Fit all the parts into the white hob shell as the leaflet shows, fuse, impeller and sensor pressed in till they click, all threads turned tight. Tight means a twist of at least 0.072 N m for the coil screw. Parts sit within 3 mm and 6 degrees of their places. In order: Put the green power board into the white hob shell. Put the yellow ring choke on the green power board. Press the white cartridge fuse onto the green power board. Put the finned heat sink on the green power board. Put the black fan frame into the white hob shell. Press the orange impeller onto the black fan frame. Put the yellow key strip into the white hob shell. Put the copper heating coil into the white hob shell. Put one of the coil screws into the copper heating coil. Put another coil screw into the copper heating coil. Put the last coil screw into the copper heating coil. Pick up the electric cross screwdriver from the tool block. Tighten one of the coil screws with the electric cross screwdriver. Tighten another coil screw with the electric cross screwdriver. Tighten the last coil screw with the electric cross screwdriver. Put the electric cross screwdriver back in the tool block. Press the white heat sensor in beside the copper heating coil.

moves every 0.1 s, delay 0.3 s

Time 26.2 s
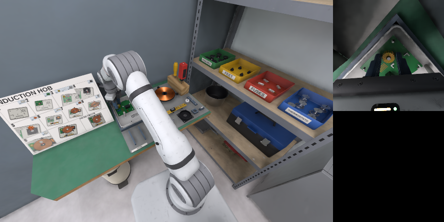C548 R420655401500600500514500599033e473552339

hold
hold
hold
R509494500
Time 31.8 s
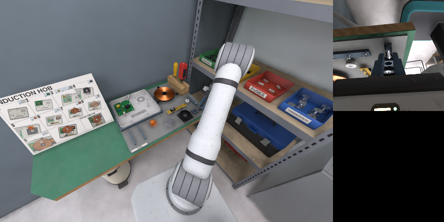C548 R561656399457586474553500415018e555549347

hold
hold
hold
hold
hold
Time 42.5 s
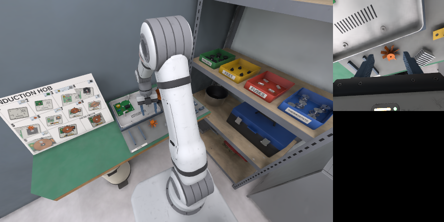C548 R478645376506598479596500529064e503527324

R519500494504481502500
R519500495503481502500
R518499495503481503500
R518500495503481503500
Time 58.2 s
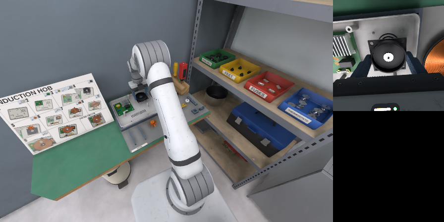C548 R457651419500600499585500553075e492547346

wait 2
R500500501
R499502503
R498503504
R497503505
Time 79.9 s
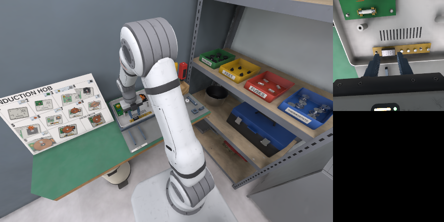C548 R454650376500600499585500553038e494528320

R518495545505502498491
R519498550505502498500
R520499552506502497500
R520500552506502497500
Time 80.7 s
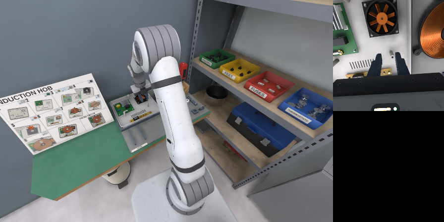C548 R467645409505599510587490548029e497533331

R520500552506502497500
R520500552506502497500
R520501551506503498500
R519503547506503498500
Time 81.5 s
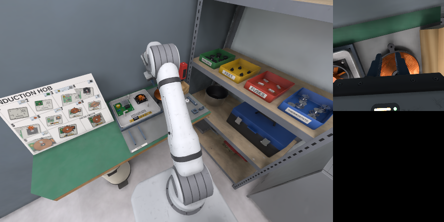C548 R484645451514596524589477539029e500552353

R500502500
hold
hold
R500508500
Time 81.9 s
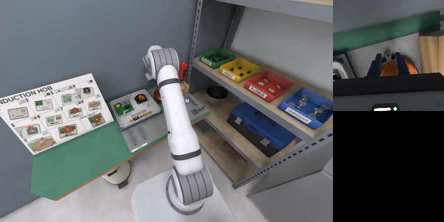C548 R485650454515596526589476539029e500556357

R500515500
R501516501
R503510502
R507505503500502500500
R510502505500504500500
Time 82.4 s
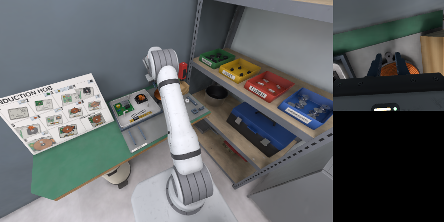C548 R485654454515596526589476539029e500558358

R511500505500505500500
R512499505500504500500
R512499505500505500500
R513499505500506500500
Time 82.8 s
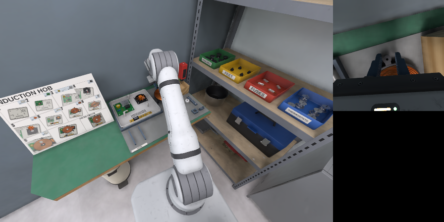C548 R487656456515596525590476536029e501560359

R513500504500506499500
R513500503500506499500
R512500502500506500500
R512500502500506500500
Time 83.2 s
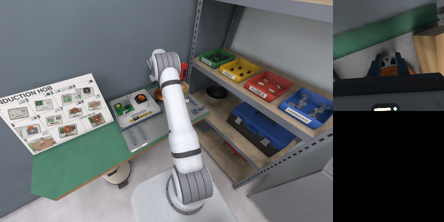C548 R492656458517596524593476529029e503561361

R511499502500505500500
R508496501500504500500
R504490500500503500500
R499483499
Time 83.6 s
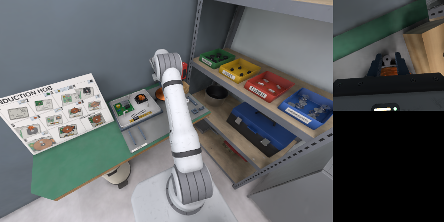C548 R497656459519596522595476521029e504563362

R498477494501498501500
R499475487502494502500
R502482478504489504500
R503493472505485505500
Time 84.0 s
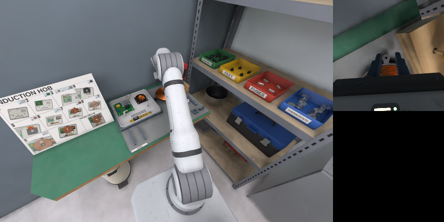C548 R499652459520596521596476517029e505562362

R505500470505483507500
R507501471504482507500
R510501472503482508500
R511502472503482508500
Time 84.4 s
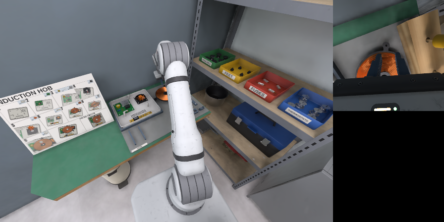C548 R500646451512595529593479529029e509548352

R515502474503482508500
R517501477503481508500
R520501479502481508500
R521501481501481508500
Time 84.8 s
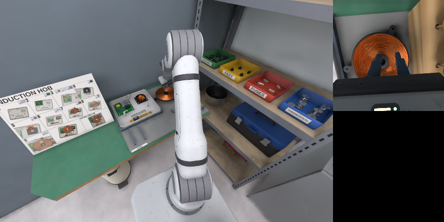C548 R503646439493593535585487552029e516538343

R522500483501481508500
R523500485501481508500
R524501487501482508500
R522502489501484508500
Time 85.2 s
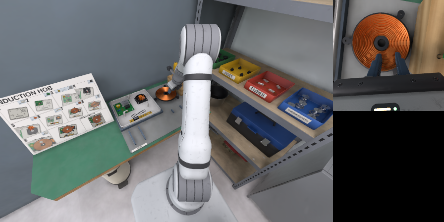C548 R512647430474591534569493572029e525534338

R516506492500488506500
R510509496500493503500
R504507499500497501500
R501502499
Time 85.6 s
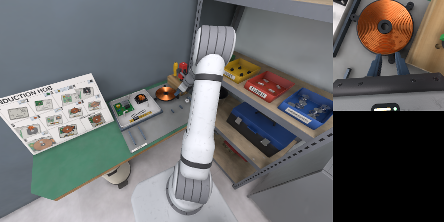C548 R522647424455585525547499588029e536537340

hold
hold
R503501502499498500500
R505503503499497500500
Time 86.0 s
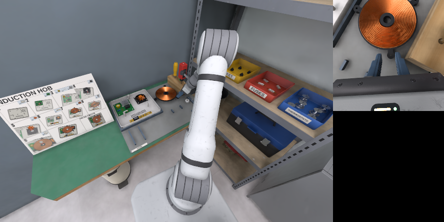C548 R524650423452585523543500590029e537538341

R503506504
R498507502
R495509502
R495511502
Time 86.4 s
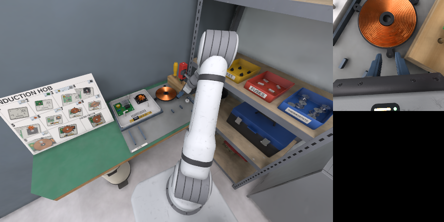C548 R525650424452585521541501591029e538539343

R496511502
R496508502
R497506501
R496505501
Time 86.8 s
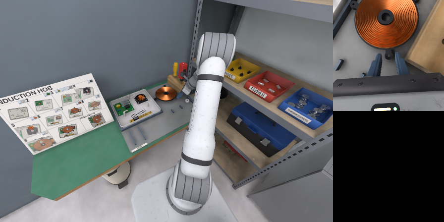C548 R524654425452585521541501591029e538541345

R496505502
R495504502
hold
R499500500
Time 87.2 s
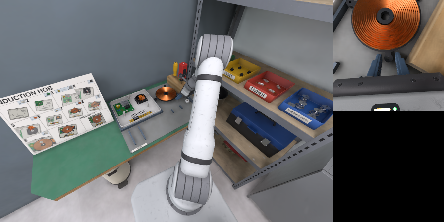C548 R522657426452585521541501591029e537543347

R500500500500500500480
hold
hold
hold
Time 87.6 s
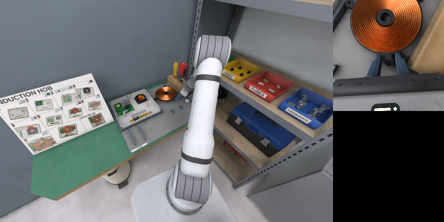C548 R521658426452585521541501591029e537544348

hold
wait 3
R501494500
R501487500
R500477500
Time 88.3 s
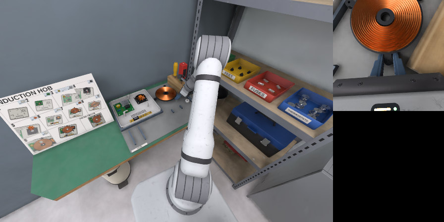C548 R521659426452585521541501591019e537544348

R497470499
R484469494501498501500
R469473488501495501500
R456483482501491502500
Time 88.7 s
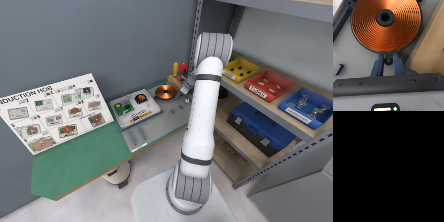C548 R521652426452585521541501591019e536541345

R451493479501488502500
R449498479500486502500
R448499479500486502500
R448499478500486502500
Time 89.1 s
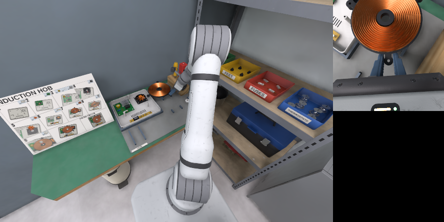C548 R507643421450585517532500595019e530535339

R449499478501487502500
R451498480501487503500
R456500481500488503500
R469505487500492502500
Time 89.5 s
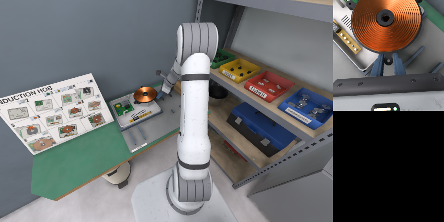C548 R485643411447585506512500599019e521533337

R482509492500496501500
R493506497500498501500
R498502499
hold
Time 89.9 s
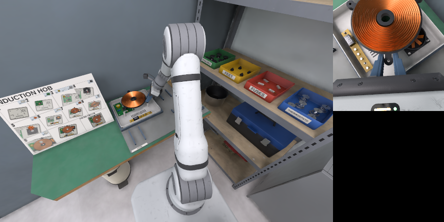C548 R469645405445584499498500600019e514533337

hold
R501499500500500502500
R500501501
R500503501
R500504501
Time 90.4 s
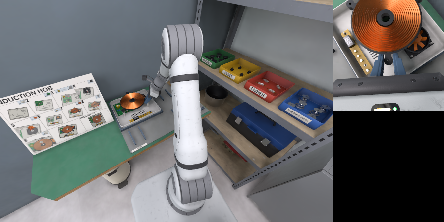C548 R468647404445584499497500600019e512534337

R500504500
R500504500
R500504500
R500504499
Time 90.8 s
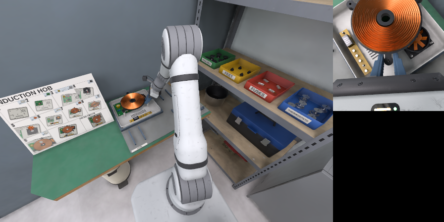C548 R468648405445583498497500600019e512535339

R501504499
R500503500
R500503500
R500502500
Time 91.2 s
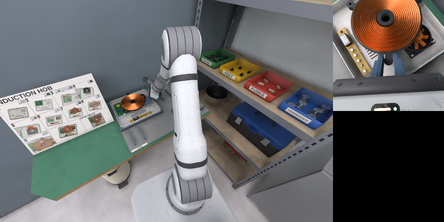C548 R468650405445583499497500600019e512536340

R501502500
R501501500
R500499500500500501500
hold
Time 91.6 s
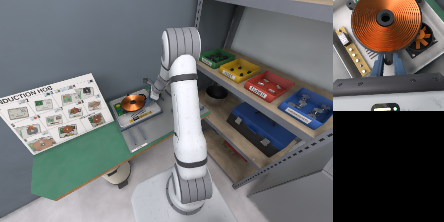C548 R468652405444583498497500600019e512537341

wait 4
R500500500500500499510
R500500500500500499506
R500500500500500500500
hold
hold
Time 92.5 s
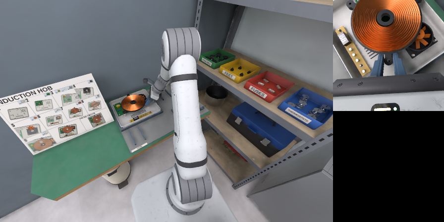C548 R468652405445583498497500600019e512537341

R502500499
R504499500
R505496500
R505493500
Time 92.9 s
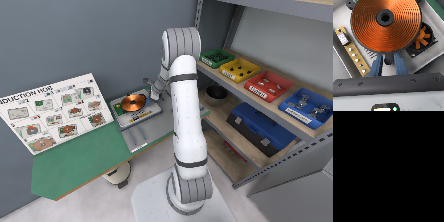C548 R468652405445583498497500600025e512537341

R505490500
R505489500
R503493500
hold
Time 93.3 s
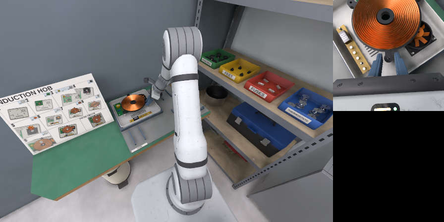C548 R470651405445583498497500600025e513536340

hold
R507493500
R516486501500501500496
R527487502500506497500
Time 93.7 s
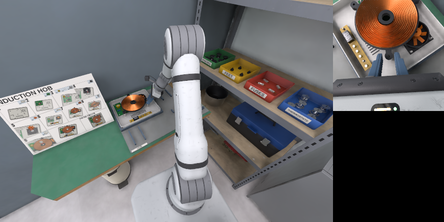C548 R471648405445583498497500600025e514535339

R534493504500512493500
R539498504499515491500
R541500504499516491500
R542501504498516491500
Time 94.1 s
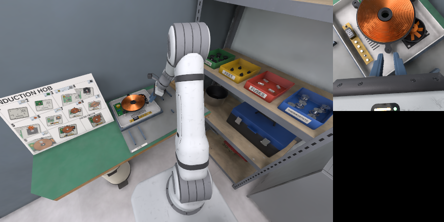C548 R477644405446584500500500600021e517532336

R541501503498516490500
R542501503497516490500
R541501503497516491500
R542501503496516491500
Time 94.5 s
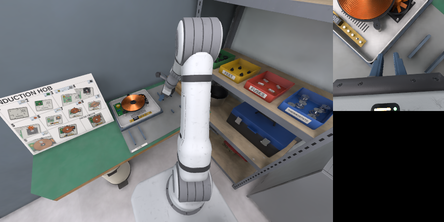C548 R494643407458590510523500597021e521529331

R542500502496516491500
R542500502495516492500
R541500502495516492500
R541501502495516492500
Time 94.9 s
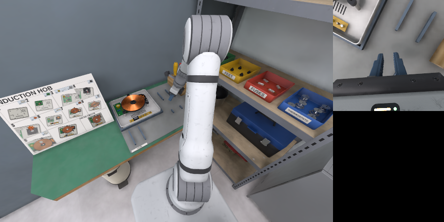C548 R512644408472595513545500589021e525528329

R541501501494516492500
R541500501493516493500
R541500501493516493500
R539501501493515494500
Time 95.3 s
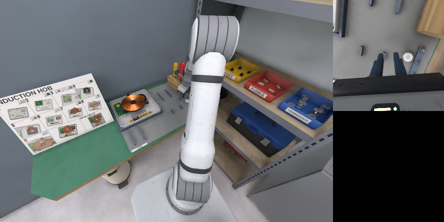C548 R529644409486598512565500576021e529528329

R535503500494513495500
R524509500496509497500
R511513500498504498500
R503511500
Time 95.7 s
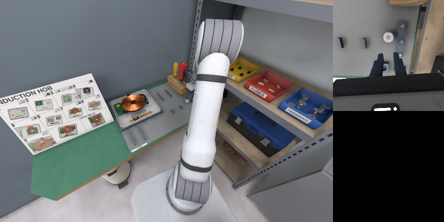C548 R546644410497600504580500560021e534531333

hold
R500500500
hold
R500501500
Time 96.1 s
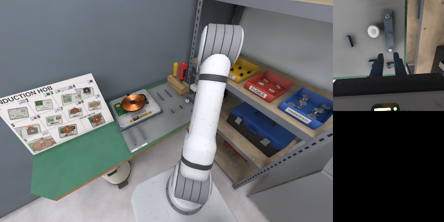C548 R553648409500600500585500553021e536534336

R501507501
R503514502
R503516503
R501514501
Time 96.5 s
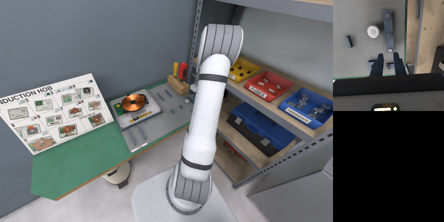C548 R553649410500600500585500553021e536534337

R500512500
R500510500
R500506500
hold
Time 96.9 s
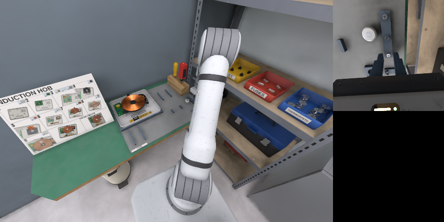C548 R554656410500600500585500553021e538537341

hold
R500500500500501500479
hold
hold
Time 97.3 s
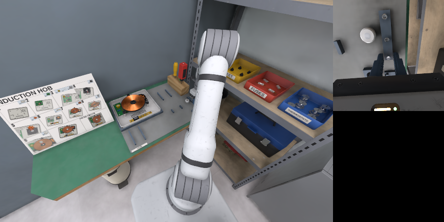C548 R554658410500600500585500553021e538538342

hold
hold
hold
hold
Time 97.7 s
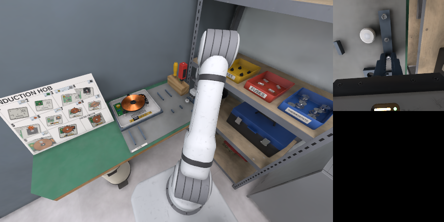C548 R554658410500600500585500552009e538538342

hold
R500495500
R500490500
R500483500
R498477499
R488470497
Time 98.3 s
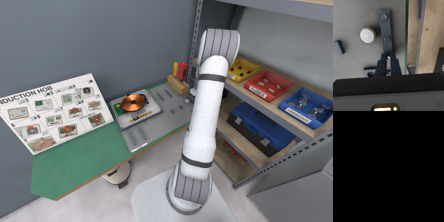C548 R554656410500600500585500552008e538538341

R476467494
R462474491500504500500
R453486489500507500500
R449495488500509500500
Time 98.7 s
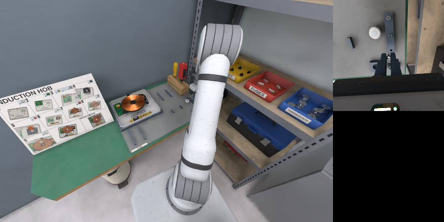C548 R551646410500600500585500552008e536534336

R448498488500510501500
R448499487500510501500
R447500487500509500500
R447500488500509500500
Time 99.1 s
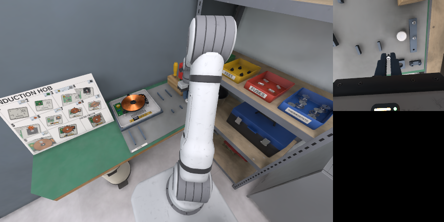C548 R531640405501600500590499543008e527528329

R448500488500509501500
R448499488500509501500
R448500487500510501500
R448500488499510500500
